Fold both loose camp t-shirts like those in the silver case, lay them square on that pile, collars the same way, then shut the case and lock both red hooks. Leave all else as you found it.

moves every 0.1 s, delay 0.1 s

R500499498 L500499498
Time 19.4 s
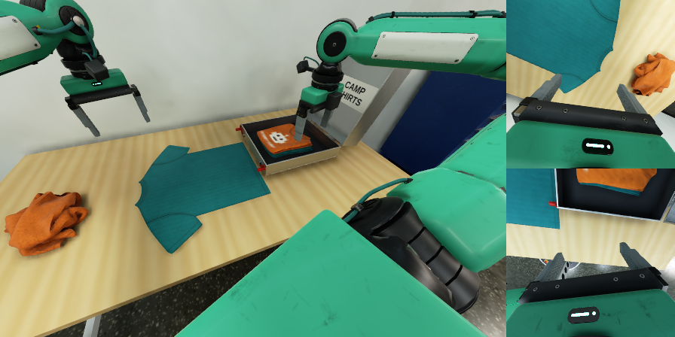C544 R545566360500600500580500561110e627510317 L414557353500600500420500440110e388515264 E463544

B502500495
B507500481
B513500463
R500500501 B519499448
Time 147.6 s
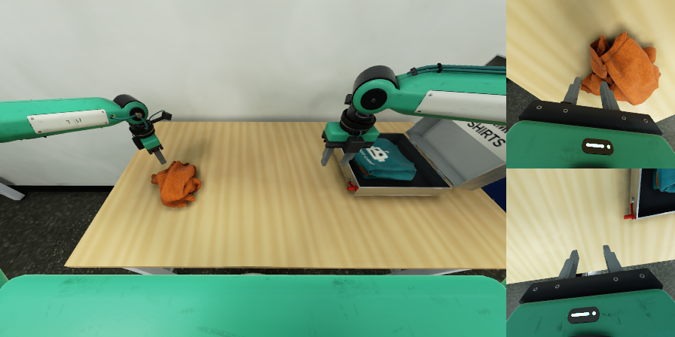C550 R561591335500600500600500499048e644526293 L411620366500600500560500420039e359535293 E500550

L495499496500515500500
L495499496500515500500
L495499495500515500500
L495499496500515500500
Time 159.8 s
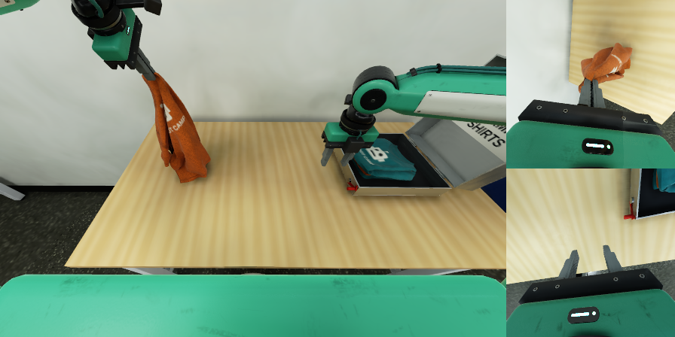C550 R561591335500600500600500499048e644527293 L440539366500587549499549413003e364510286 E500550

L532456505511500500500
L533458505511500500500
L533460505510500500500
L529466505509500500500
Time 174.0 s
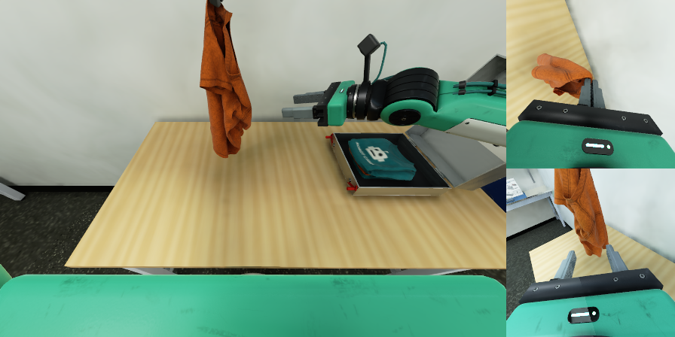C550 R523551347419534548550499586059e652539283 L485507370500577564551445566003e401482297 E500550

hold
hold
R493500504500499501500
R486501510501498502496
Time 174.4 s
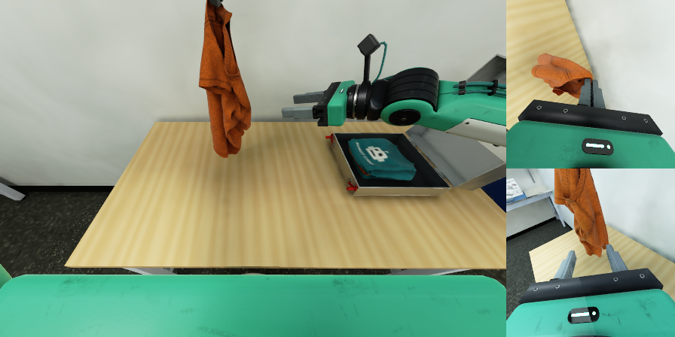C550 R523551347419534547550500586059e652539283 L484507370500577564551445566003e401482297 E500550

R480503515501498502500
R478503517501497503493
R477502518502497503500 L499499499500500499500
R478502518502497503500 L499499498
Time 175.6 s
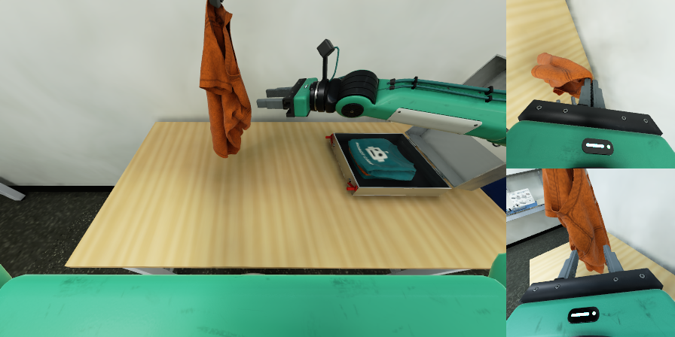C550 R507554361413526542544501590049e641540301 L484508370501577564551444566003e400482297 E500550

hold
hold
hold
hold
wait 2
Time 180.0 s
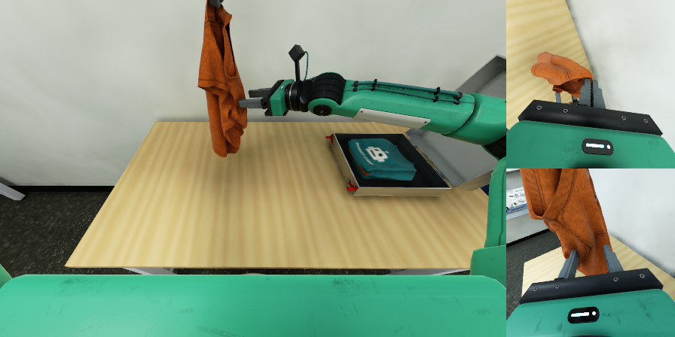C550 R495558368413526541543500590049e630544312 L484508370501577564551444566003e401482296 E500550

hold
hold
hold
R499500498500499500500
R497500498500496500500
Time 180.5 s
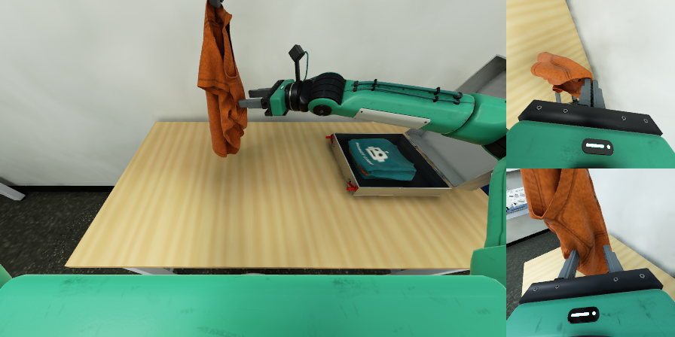C550 R495558368413526541543500590049e630544312 L484508370501577564551444566003e401482296 E500550

R496500499500493500500
R495499501500492500500e495491503
R494499501500491500500e495519507
R494500498500488500500e494542510
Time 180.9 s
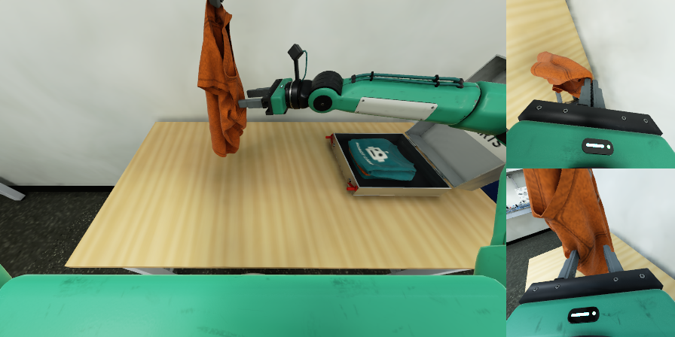C550 R494558369410526534535500594049e629538313 L484508370501577564551444566003e401482296 E500550

R494500498500486500500
R493500499500484500500
R492499499500485501500
R493498499500487501500
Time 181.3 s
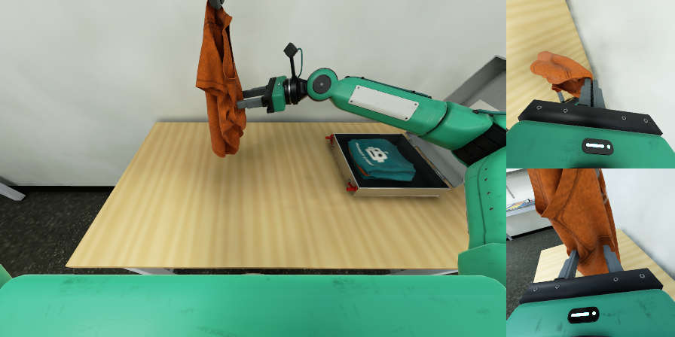C550 R491559369405527516517500599049e625556317 L484508370501577564551444566003e400483296 E500550

R496499498501492500500
R498499498
R500499499500500500500
R500499499
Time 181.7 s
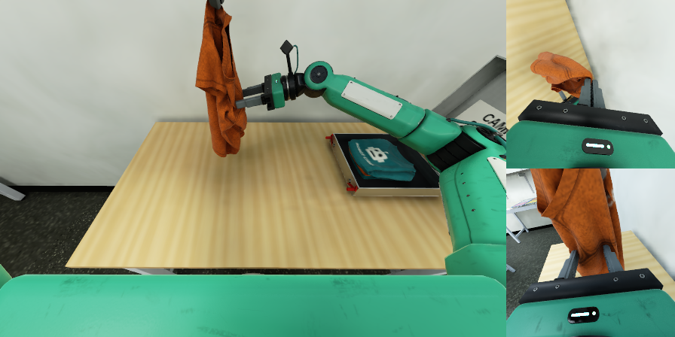C550 R490559369403526504504499600049e621563319 L484508370501577564551444566003e400482296 E500550

hold
hold
hold
hold
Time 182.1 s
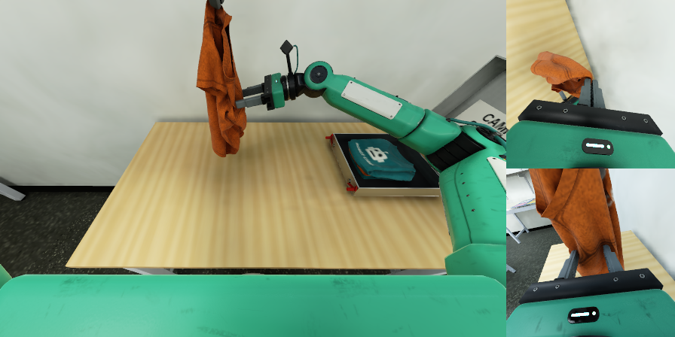C550 R490559369403526504504500600049e621563319 L484508370501577564551444566003e400483296 E500550

hold
hold
hold
hold
hold
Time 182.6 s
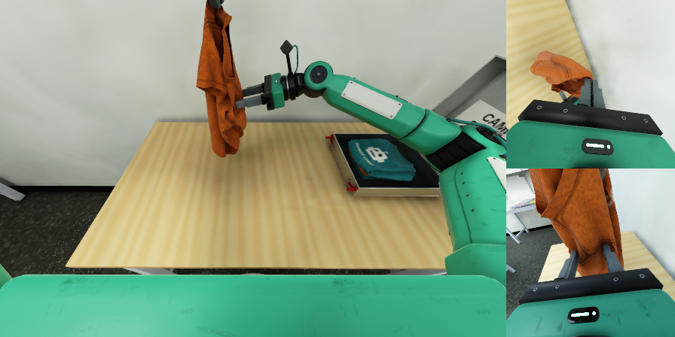C550 R490559369403526504504500600049e621563319 L484508370501577564551444566003e400483296 E500550

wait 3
R499499499500500500490
R498500499500500500490
R497500499500500500490
R497500499500500500490
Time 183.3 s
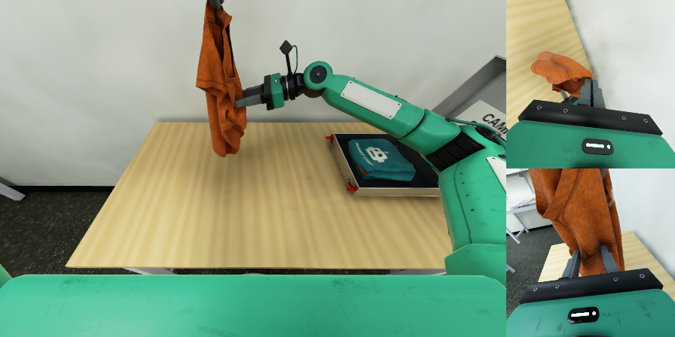C550 R489559369403526504504500600039e620563319 L484508370501577564551444566003e400483296 E500550

R498499499500500500490
R499499498500500500490
R499499498500500500490
R500499499501500500490
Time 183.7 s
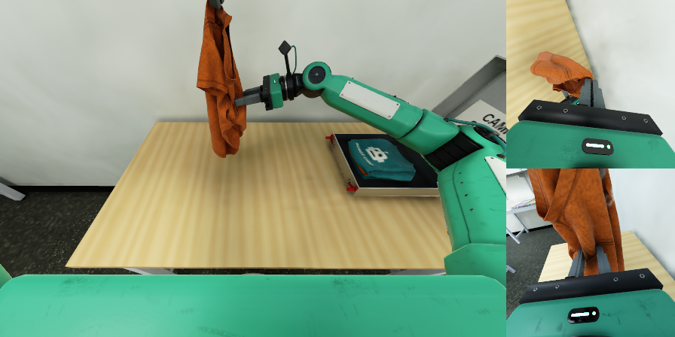C550 R489559369403526504504500600019e620563320 L484508370501577564551444566003e400483296 E500550

R500499499501500500490
R500499499500500500490
R499499498500500500495
hold
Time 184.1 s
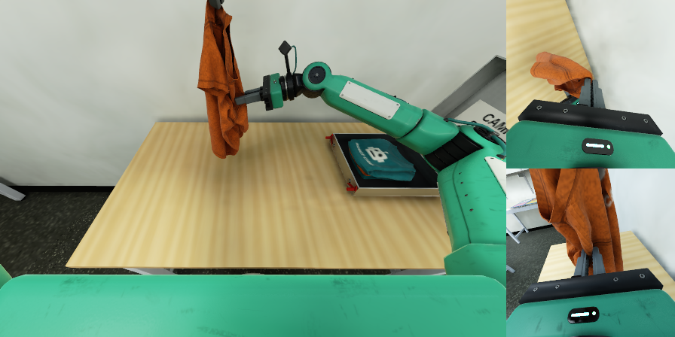C550 R489559369403526504504500600007e620563320 L484508370501577564551444566003e400483296 E500550

hold
R500499499
hold
R500499499500500500490
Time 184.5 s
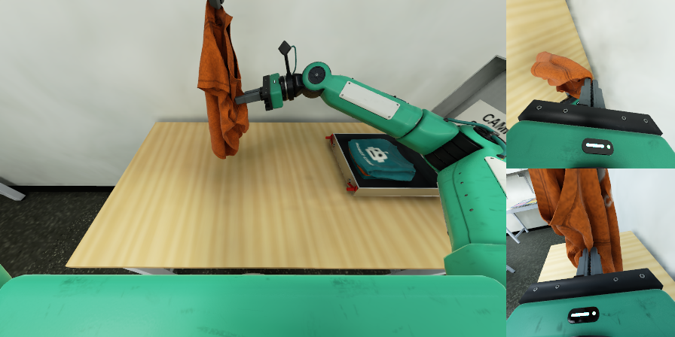C550 R489559369403526504504499600003e620563320 L484508370501577564551444566003e400483296 E500550

hold
hold
hold
hold
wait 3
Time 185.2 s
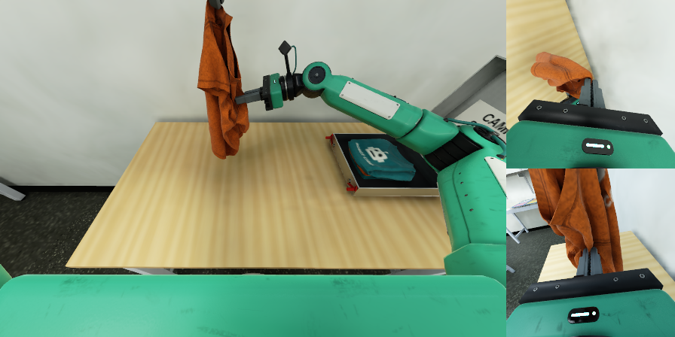C550 R489559369403526504504500600002e620563320 L484508370501577564551444566003e400483296 E500550

R504494499500500497500 L493499499499500501500
R509487499499499494500 L486499499498500501500
R515477498499499491500e505471499 L477499499497501501500
R519471498499498489500e504465498 L471500499496502502500e490508499
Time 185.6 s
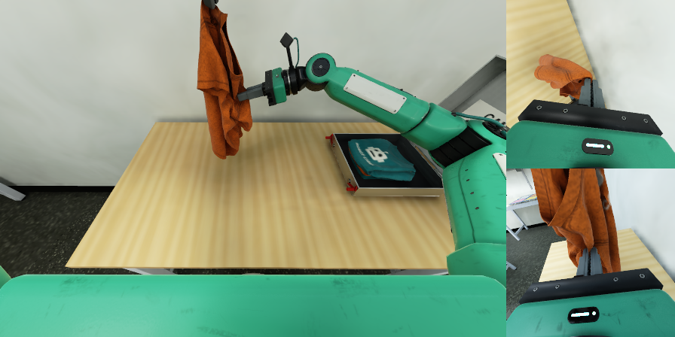C550 R491556369405531503503500600002e620560320 L481508370500578563552446567003e399483296 E500550

R520466499500498487500e502463498 L469500499494503502500
R520463499500497486500e495463501 L472500498494503502500
R517463498500497487500e491463502 L478502499494503502500
R515462498500497487500e490465501 L485503499494503502500
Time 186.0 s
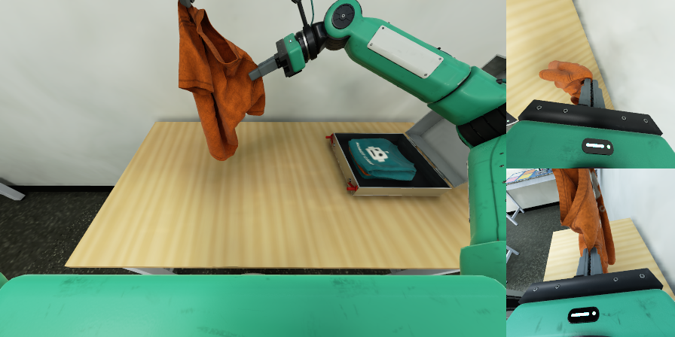C550 R500541369413548500500500600002e622543319 L469508370500583556556453569003e391486294 E500550

R513461499500498487500e486465502 L491507499494503502500
R512459499500498488500e483465502 L494511499493504503500
R510459499500497488500e479464502 L495517499493504503500
R509459499500497489500e477466502 L496522499494504502500
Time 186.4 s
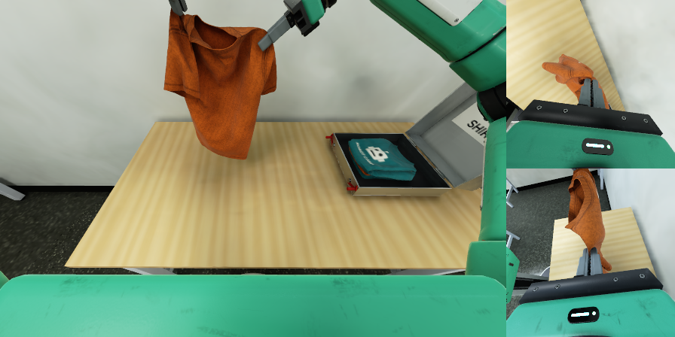C550 R506524370423564497497500600002e617528319 L465512370500588548561462570003e389489295 E500550

R506461499501497490500e476468501 L497526498494504502500
R505464498501498490500 L498526498494504502500
R503470498501498492500 L499521499495503501500
R502478499500499495500 L500515499497502501500
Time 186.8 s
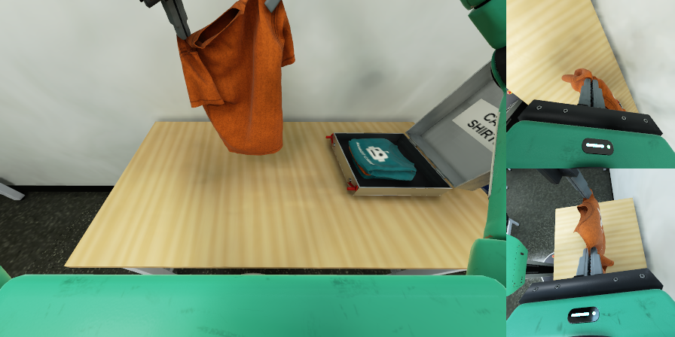C550 R508509370434575495493500600002e608514319 L464523370500592540566470569003e388492298 E500550

R501489499500499498500 L500507499
L501502499
hold
hold
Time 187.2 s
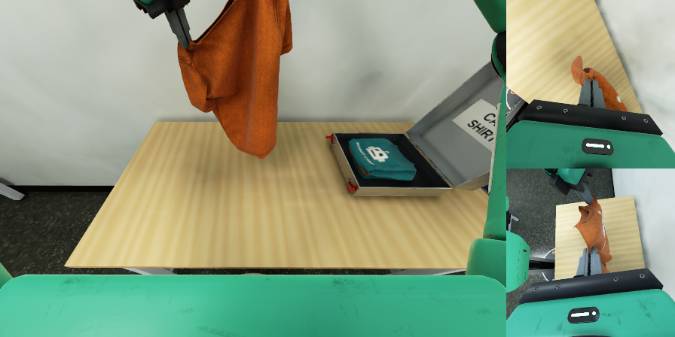C550 R508505370436577494492500600002e603509319 L464526370500592538567472569003e388494299 E500550

L500499498499500500500
hold
hold
hold
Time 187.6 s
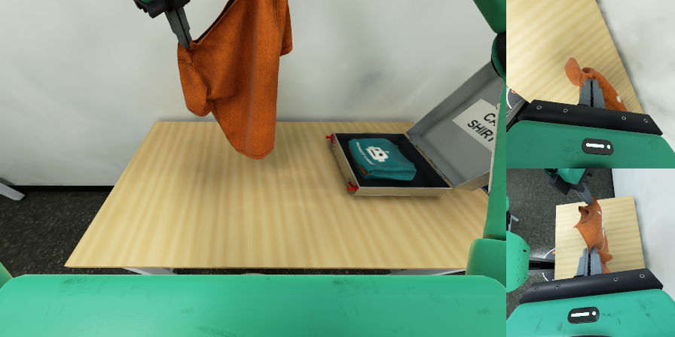C550 R508505370436577494492500600002e604510319 L464526370500593537567472569003e388494299 E500550

hold
hold
hold
hold
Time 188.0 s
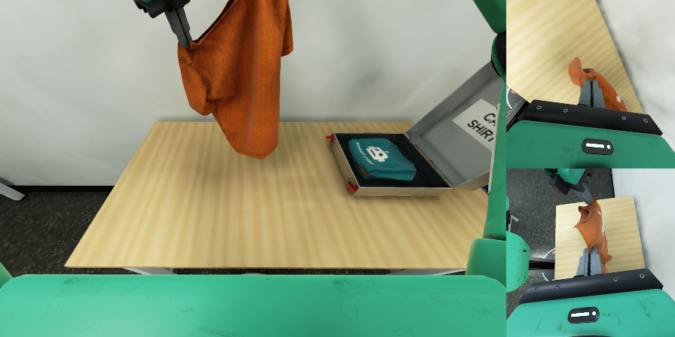C550 R508505370436577495492500600002e603510319 L464526370500593537567472569003e388494299 E500550

hold
hold
hold
hold
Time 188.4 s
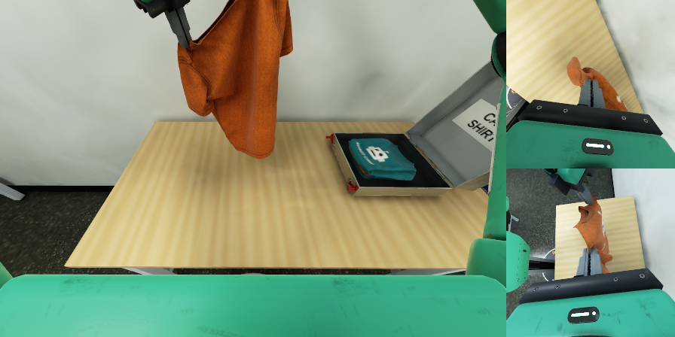C550 R508505370436577495492500600002e604510319 L464526370500593537567472569003e388494299 E500550

hold
hold
hold
hold
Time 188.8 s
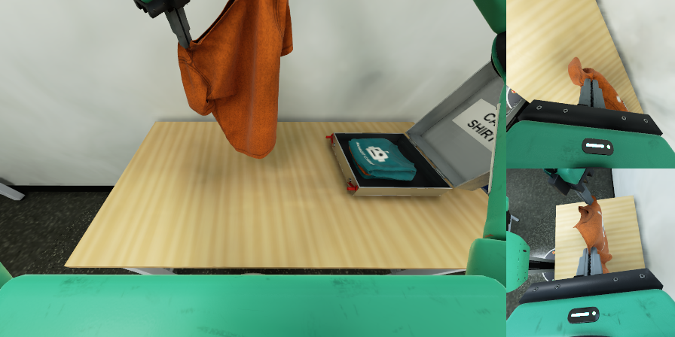C550 R508505370436577495492500600002e604510319 L464526370500593537567472569003e388494299 E500550

hold
hold
L502503499498502498500
L504507499496504495500
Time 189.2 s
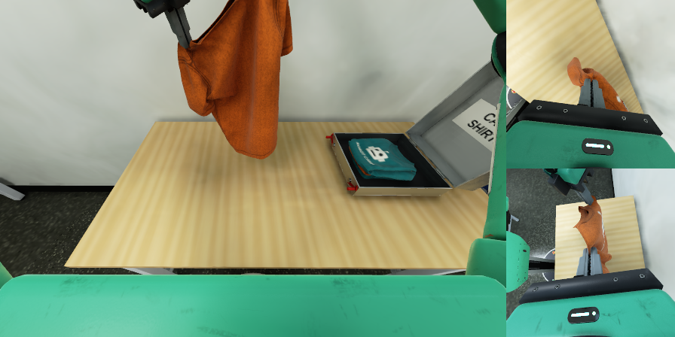C550 R508505370436577495492500600002e603510319 L464526370501593537567472569003e388494299 E500550

L508511499494507492500
L511514499492510490500
L513516499492512489500
L514516499493512488500
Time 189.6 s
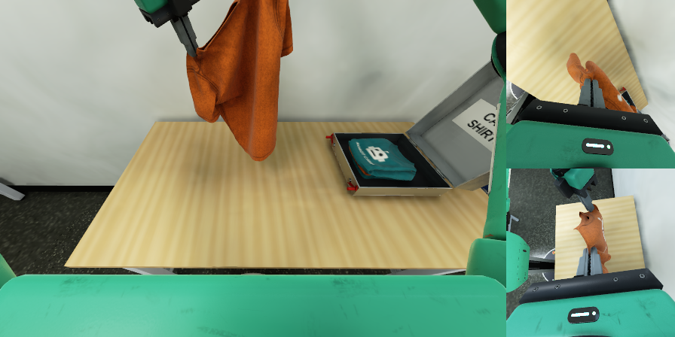C550 R508505370436577495492500600002e604510319 L468531370516595527571470563003e386500302 E500550

L516515498495512488500
L517515498497512488500
L518514498499513488500
L519514498500514488500
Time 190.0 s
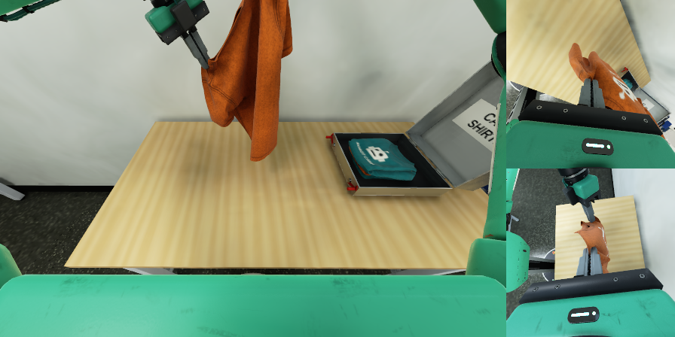C550 R508505370436577495492500600002e604510319 L475538370536592516576461552003e383509306 E500550

L520513499501514488500
L520512499502513489500
L516509499503510491500e499516507
L511506498503507493500e500511505
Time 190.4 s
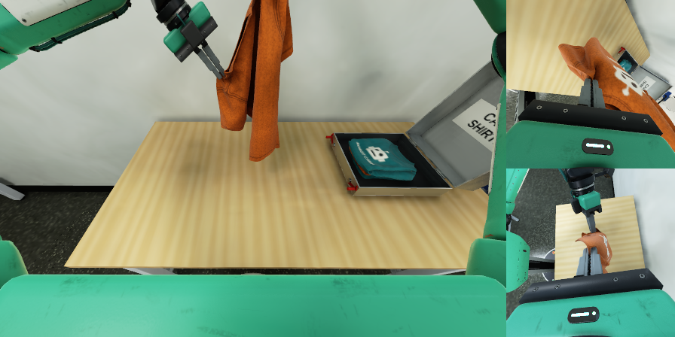C550 R508505370436577495492500600002e604510318 L483543370553584508577448536003e381519310 E500550

L506503498
L502500498500501499500
hold
hold
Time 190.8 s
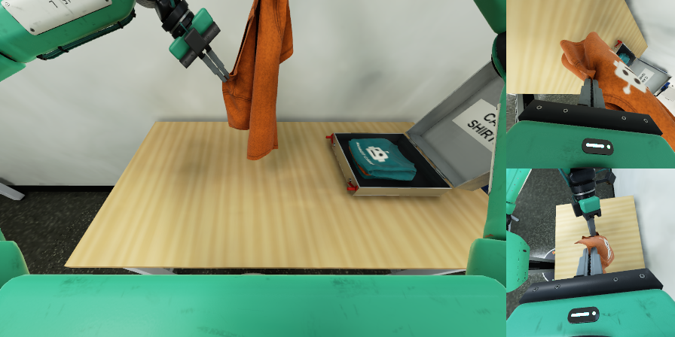C550 R508505370436577495492500600002e604510319 L485545370557582507576444532003e381521311 E500550

hold
hold
hold
hold
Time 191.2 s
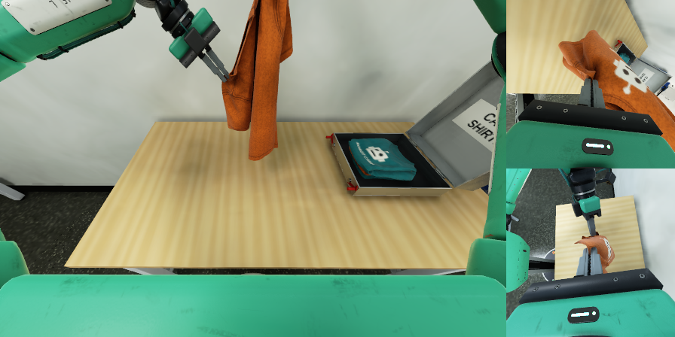C550 R508505370436577495492500600002e604510319 L485545370557582507576444532003e381521311 E500550

L500500499501500500527
hold
hold
hold
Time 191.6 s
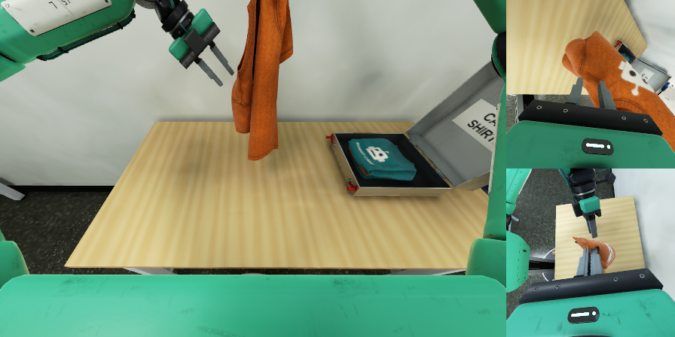C550 R508505370436577494492500600002e604510319 L485545370557581508576443531030e381522311 E500550

hold
hold
hold
hold
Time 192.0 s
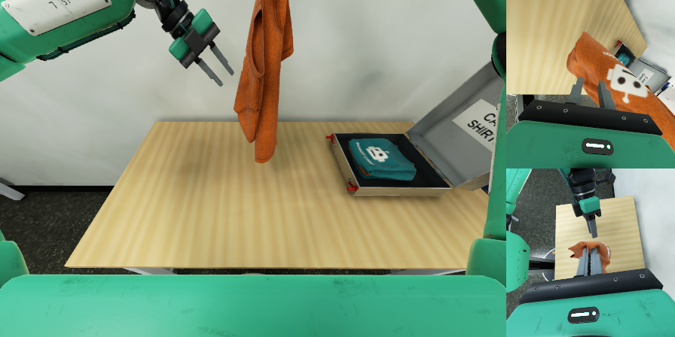C550 R509505370436577494492500600002e604510319 L485545370557582508576443531030e381522311 E500550

L502499499
hold
hold
hold
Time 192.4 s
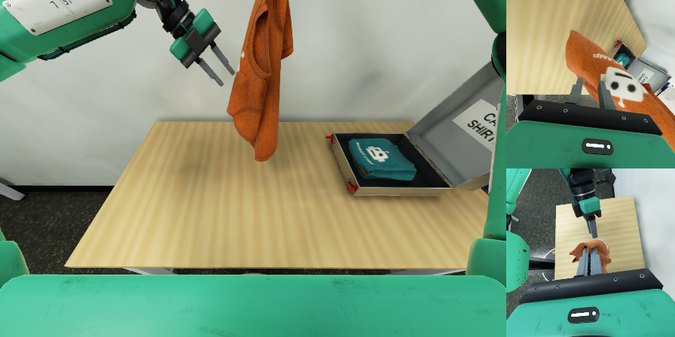C550 R509505370436577495492500600002e604510319 L485545370557582508576443531030e381521311 E500550

hold
hold
hold
hold
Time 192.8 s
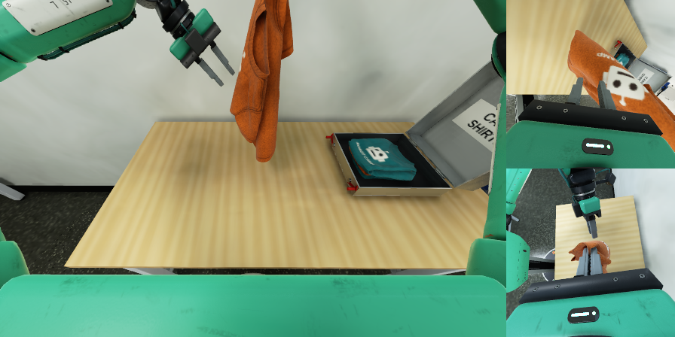C550 R509505370436577494492500600002e604510319 L485545370557582508576443531030e381521311 E500550

hold
hold
hold
L498499499501503500503
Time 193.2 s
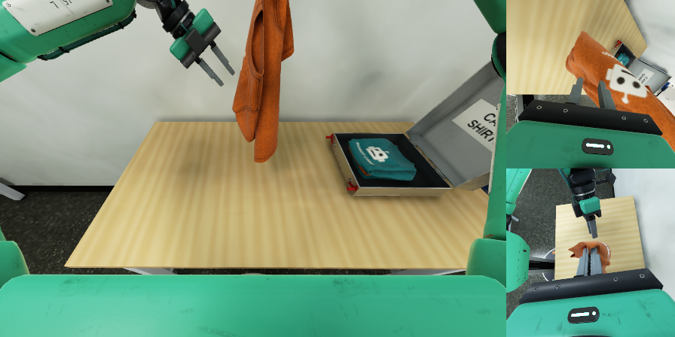C550 R509505370436577494492500600002e604510319 L485545370557582508576443531030e381521311 E500550

L494499499503505499506
L489499498505507498500
L485499497506509497506
L482499497508511496500
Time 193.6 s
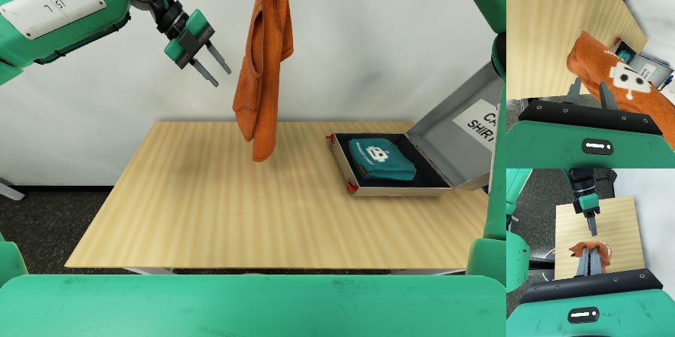C550 R509505370436577494492500600002e604510319 L482545370560580507577441522042e379523310 E500550

L480499498510512496506
L481499498511513496500
L483499497511513497500
L488500497511513498500
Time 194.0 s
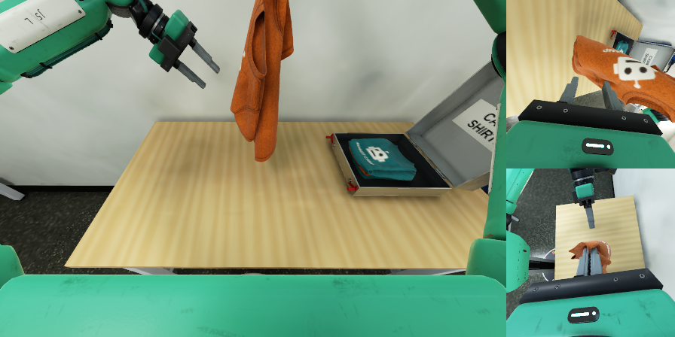C550 R509505370436577495492500600002e604510319 L474545369565575507576434499048e372530306 E500550

L492499497511512499500
L495500497512511499500
L496501497512511499503
L496502497512511499500
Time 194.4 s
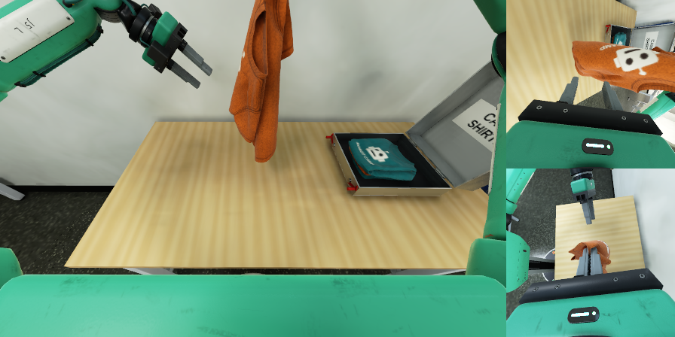C550 R509505370436577494492500600002e604510319 L470545368568573508572435475048e368534304 E500550

L496502498513511498500
L496503498513510498500
L497504497513510498500
L497505497513510498500e493510494
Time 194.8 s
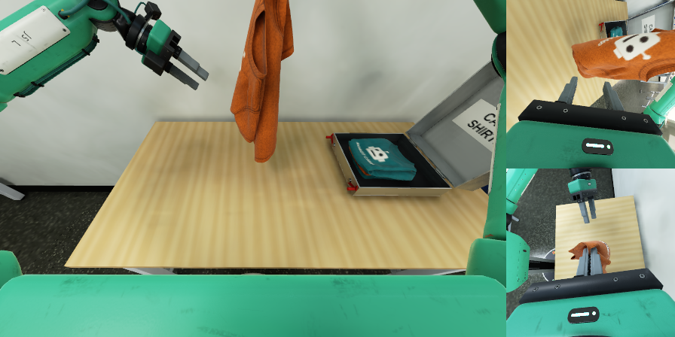C550 R509505370436577494492500600002e604510319 L468546368571569510565441452051e366538302 E500550

L497506497514510497500e493511494
L497506497514510497500e493514494
L498507497514510496500e493513493
L498508497515510496500e493516493
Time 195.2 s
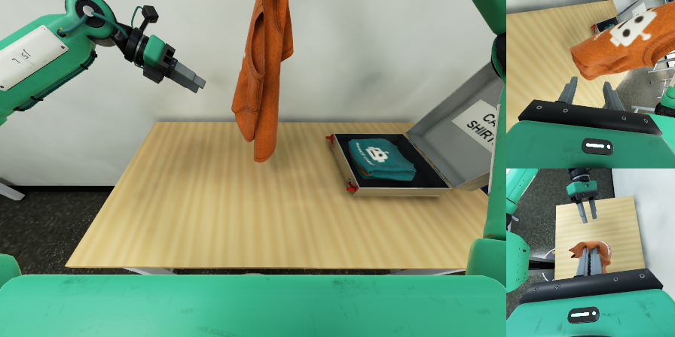C550 R509505370436577494492500600002e604510319 L467550367576564513554450432051e362543299 E500550

L498508497515510496500e494517494
L498509497515509495500
L499510497516509495500
L499510498516509494500
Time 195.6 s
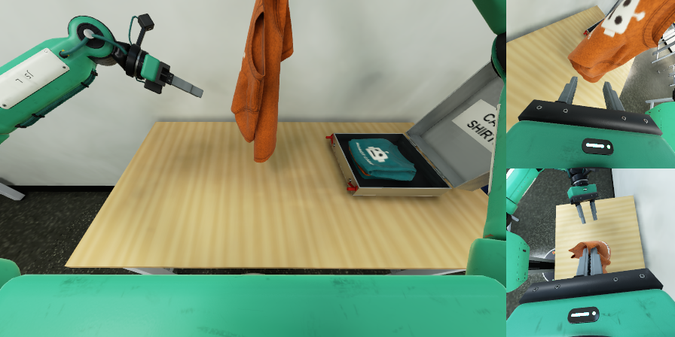C550 R509505370436577494492500600002e604510319 L466554366582555515540465415051e359550295 E500550

L500510497516509494500
L500511497516509494500
L500510497516508494500
L500510498514507494500
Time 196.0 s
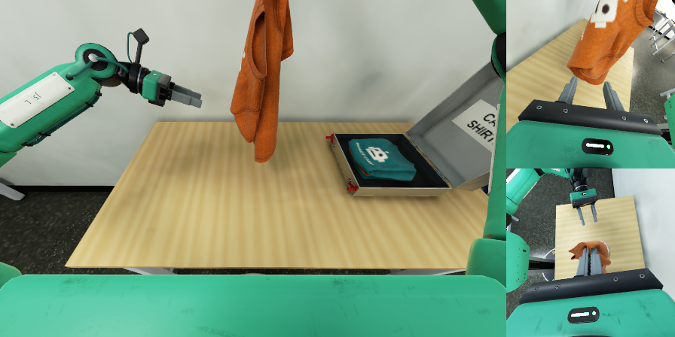C550 R509505370436577494492500600002e604510319 L465559366588544516525484405051e356558291 E500550

L500508498512506495500
L501506498509505496500
L501504498507503497500
hold
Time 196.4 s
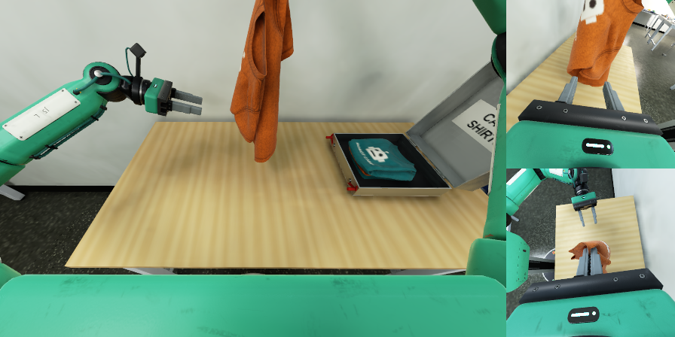C550 R509505370436577494492500600002e604510319 L465562365592535515517498401051e356565289 E500550

hold
hold
hold
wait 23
L502498495500498501500
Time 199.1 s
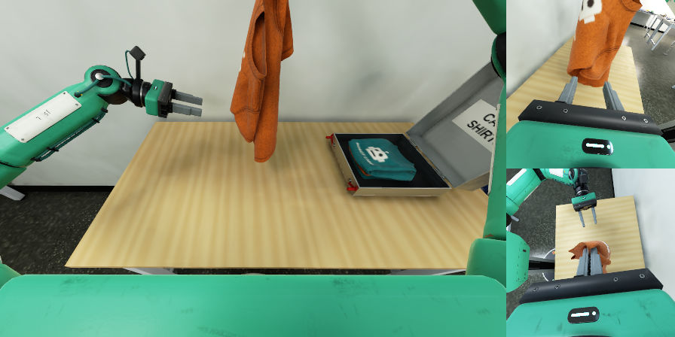C550 R509505370436577494492500600002e604510319 L465562365593534515516500401051e355566288 E500550

L503498491499495502500
L504496487498491503500
L505496484498488503500
L506495481498485504500
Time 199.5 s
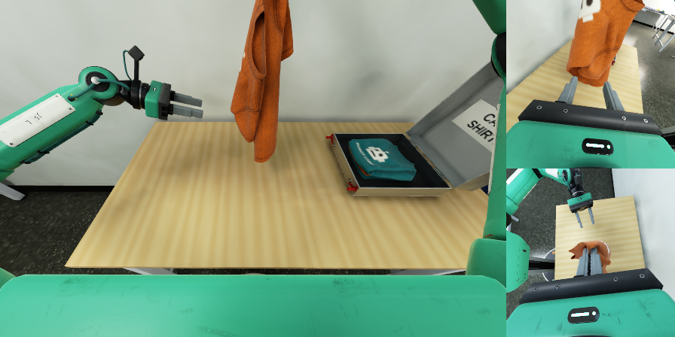C550 R509505370436577494492500600002e604510319 L466562362590538523526498403051e353563285 E500550

L508495478497483505500
L509494477497481505500
L510495478496481505500
L511495479496481504500
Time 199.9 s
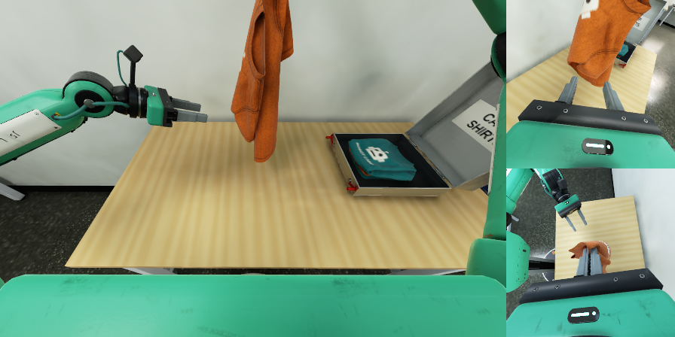C550 R509505370436577494492500600002e604510319 L469560353578545543550497413051e350555280 E500550

L512495481497481504500
L513495483498482504500e511487521
L513495485498482503500e516486527
L513495487498482503500e522485533
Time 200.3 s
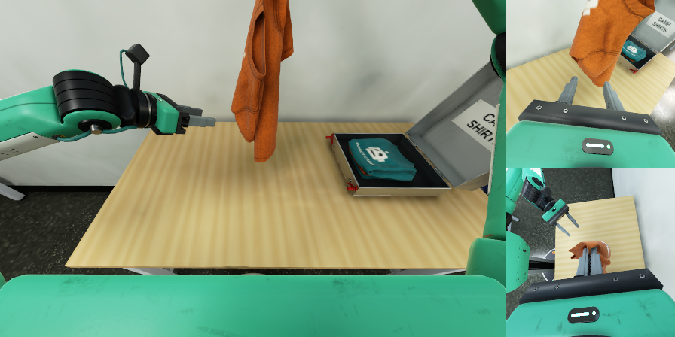C550 R509505370436577494492500600002e604510319 L474558346562551560571498430051e352548284 E500550

L514495489499482503500e527483538
L515496492500482502500
L515496494500482501500
L515496496501483502500
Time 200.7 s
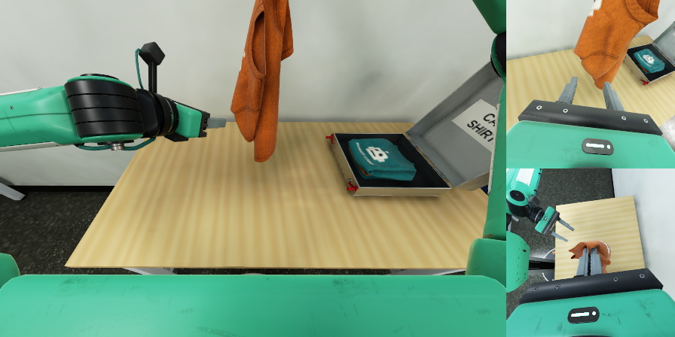C550 R509505370436577495492500600002e604510319 L479557342542553574587499451051e363541299 E500550

L516496498501483502500
L517496499501482501500
L518497498501481501500e555477534
L519497498502481501500e556470527
